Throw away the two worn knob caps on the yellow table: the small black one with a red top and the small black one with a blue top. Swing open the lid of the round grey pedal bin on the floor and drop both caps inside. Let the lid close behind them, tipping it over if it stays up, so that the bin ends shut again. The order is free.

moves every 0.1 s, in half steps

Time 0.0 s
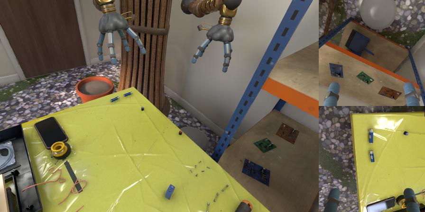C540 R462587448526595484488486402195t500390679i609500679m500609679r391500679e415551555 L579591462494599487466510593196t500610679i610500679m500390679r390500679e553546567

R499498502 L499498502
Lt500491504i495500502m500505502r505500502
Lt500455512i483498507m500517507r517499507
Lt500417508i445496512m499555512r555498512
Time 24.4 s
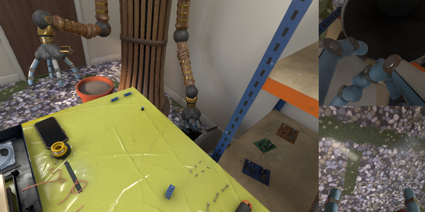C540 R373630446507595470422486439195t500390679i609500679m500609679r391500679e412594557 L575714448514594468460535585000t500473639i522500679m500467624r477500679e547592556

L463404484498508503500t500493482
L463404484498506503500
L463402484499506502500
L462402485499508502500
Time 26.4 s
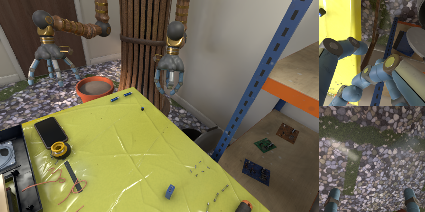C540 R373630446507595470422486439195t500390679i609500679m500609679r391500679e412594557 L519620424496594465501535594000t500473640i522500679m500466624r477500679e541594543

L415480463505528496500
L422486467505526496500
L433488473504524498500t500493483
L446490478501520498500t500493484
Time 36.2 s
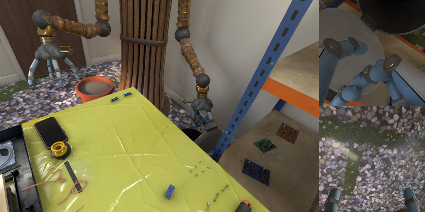C540 R373630446507595470422486439195t500390679i609500679m500609679r391500679e412594557 L587687441515594469459534585000t500473640i522500679m500466625r477500678e550591559

L512398475500502500500
L513402468502502501500
L522418450
L531438430502502501500t500492483
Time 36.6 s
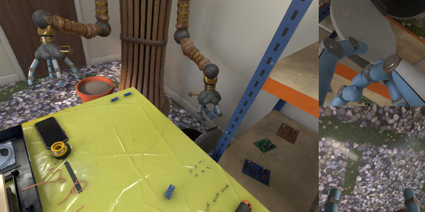C540 R373630446507595470422486439195t500390679i609500679m500609679r391500679e412594557 L591668432514594469460533586000t500473639i522500679m500467624r477500678e548592554

L538466418
L538492418504500500500
L532514428
L526528443
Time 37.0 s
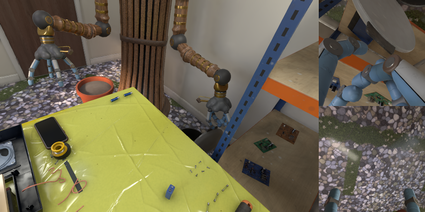C540 R373630446507595470422486439195t500390679i609500679m500609679r391500679e412594557 L599668415512595472461531587000t500473640i522500679m500466624r477500678e540593528

L515538469501498498500t500493482
L504540493
L493528517
L485510538498500499500
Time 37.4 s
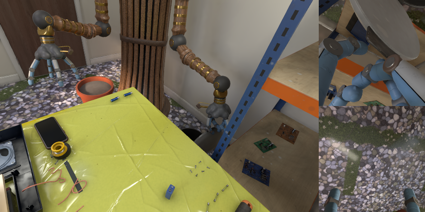C540 R374630446507595470422486439195t500390679i609500679m500609679r391500679e412594557 L599676415513595473460530587000t500473639i522500679m500466624r477500678e538592522

L479500548t500492483
L478500550t500492484
L477504549
L478506550
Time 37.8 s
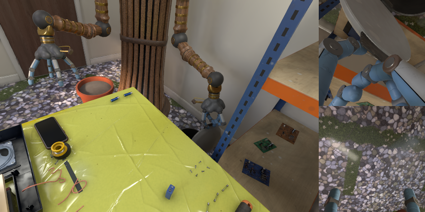C540 R373630446507595470422486439195t500390679i609500679m500609679r391500679e412594557 L594676426513595472460531586000t500473640i523500679m500466625r477500678e543594538

L478508550t500493482
L478508550e528494560
L479508548e529492558
L480510546
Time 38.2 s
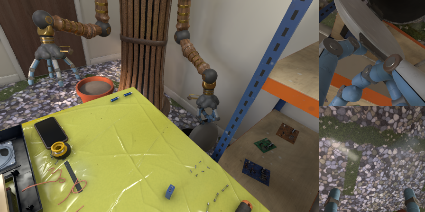C540 R374630446507595470422486439195t500390679i609500679m500609679r391500679e412594557 L589678436513595472460531586000t500473639i523500679m500466624r477500678e548592552

L481510542
L485504535t500492483
L488486530
L488464530
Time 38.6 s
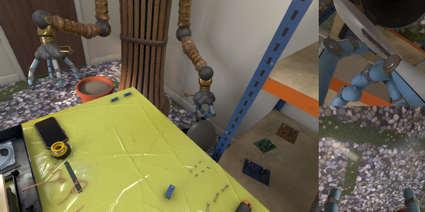C540 R374630446507595470422486439195t500390679i609500679m500609679r391500679e412594557 L586677443513595472460531586000t500473640i523500679m500466624r477500678e552590562

L483452541
L476450558
L470456568498500499500t500493482
L469464570496500500500
